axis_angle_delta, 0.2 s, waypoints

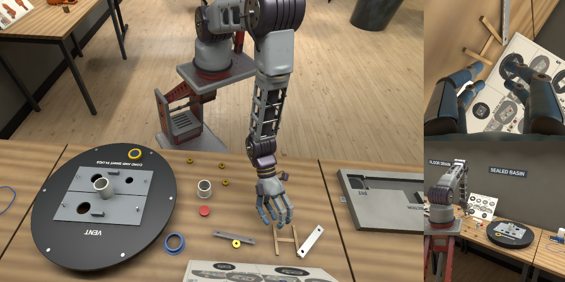R 821 -145 89, 71 -16 -68, 70 18 69, 34, tips 19 -25 147, 18 25 147, -18 25 147, -18 -25 147. Base. Camera 968 -509 836, -55 36 -75, 52 85 3

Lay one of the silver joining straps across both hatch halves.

position: 4.7 4.2 -0.5; rotation: 0.39 -0.17 0.90 3.3; gripper: 3.4; ring: 0.0 0.0 0.0
base: 0.0 0.0 0.0
